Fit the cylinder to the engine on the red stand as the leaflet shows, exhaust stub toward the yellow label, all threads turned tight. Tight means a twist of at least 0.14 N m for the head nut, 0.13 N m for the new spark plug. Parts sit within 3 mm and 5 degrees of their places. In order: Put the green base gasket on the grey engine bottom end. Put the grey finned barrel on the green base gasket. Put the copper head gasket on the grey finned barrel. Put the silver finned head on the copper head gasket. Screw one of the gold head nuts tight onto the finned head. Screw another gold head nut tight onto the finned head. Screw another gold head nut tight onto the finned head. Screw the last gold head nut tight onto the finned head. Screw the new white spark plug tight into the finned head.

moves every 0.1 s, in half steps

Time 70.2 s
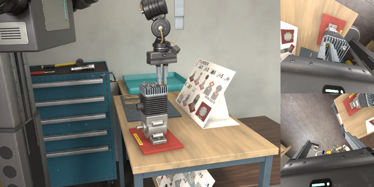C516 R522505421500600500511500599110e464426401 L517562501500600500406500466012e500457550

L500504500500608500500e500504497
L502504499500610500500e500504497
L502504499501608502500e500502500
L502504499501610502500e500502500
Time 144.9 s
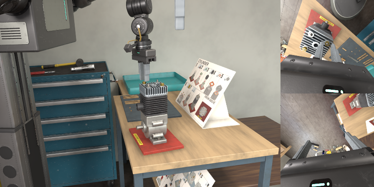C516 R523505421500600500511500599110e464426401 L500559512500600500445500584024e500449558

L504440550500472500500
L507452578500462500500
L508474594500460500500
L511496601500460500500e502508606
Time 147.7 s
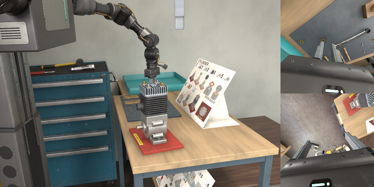C516 R523505421500600500511500599110e464426401 L513608640500600500447500415024e470492646

L502554536499474498500
L503536516502484499500
L501518504502492499500
hold
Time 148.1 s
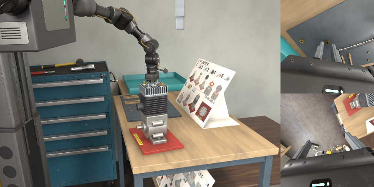C516 R523505421500600500511500599110e464426401 L513614643500600500456500410024e471499643

hold
L500498500
L498508501500504500500
L496524501501512502500
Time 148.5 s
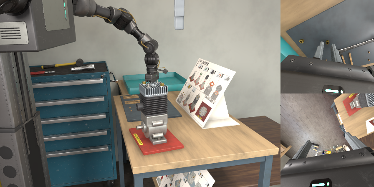C516 R522505421500600500511500599110e464426401 L513615643501600500455500411024e470499643

L494536500501514502500
L496540498
L499530498500504500500
L498514501
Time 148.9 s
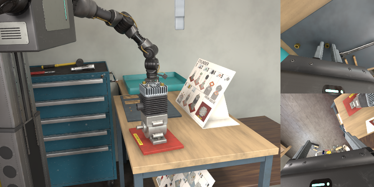C516 R523505421500600500511500599110e464426401 L512622643500600500450500414024e472504640

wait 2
L499500498
hold
L502500499500500500496
hold
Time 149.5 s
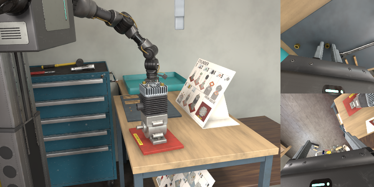C516 R523505421500600500511500599110e464426401 L512622643500600500449500414024e472505640

hold
L498500501500500500496
hold
L499500498500500500496
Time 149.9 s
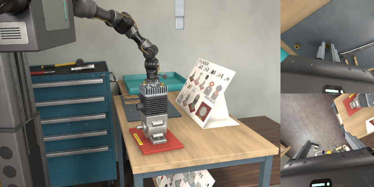C516 R523505421500600500511500599110e464426401 L512622643500600500449500414016e472505639

hold
L500498500500500500497
hold
hold
